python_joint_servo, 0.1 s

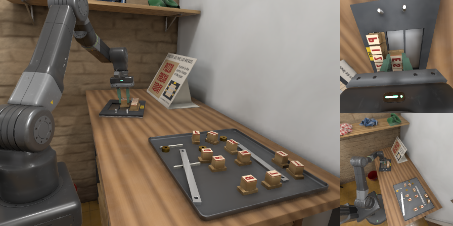R joints -52 48 65 -5 67 -8, 503 423 49, 8 -4 -100, -87 48 -9, 29. Torso joints 444. Base. Camera 78 -677 365, 51 80 -31, 85 -52 5
arm.servo_j([-0.901, 0.834, 1.127, -0.095, 1.166, -0.132])
arm.gripper.move(0.029)
torso.move(0.444)
base.move(0.000, 0.000, 0.000)

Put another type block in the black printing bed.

arm.servo_j([-0.902, 0.835, 1.132, -0.095, 1.161, -0.129])
arm.gripper.move(0.000)
